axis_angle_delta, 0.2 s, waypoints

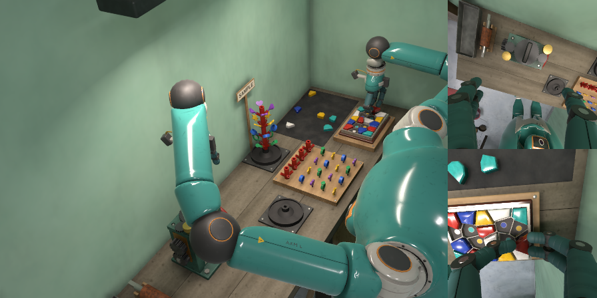R 191 -623 56, 0 0 -100, -28 -96 0, 16, tips 0 -18 130, 12 15 131, -12 15 131. L 501 79 306, 0 0 -100, 0 -100 0, 126, tips 0 75 145, 12 -74 147, -12 -74 147. Base. Camera 78 821 1080, 34 -70 -63, -93 -34 -13

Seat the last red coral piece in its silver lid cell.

right position: 0.1 -0.1 0.1; rotation: -0.16 -0.97 -0.21 0.2; gripper: 0.1; thumb: 0.0 0.5 -0.3; index: 0.0 -0.4 -0.2; middle: 0.0 -0.3 -0.2
left position: 0.0 0.0 0.2; rotation: -0.17 -0.98 -0.08 0.1
base: 0.0 0.0 0.0
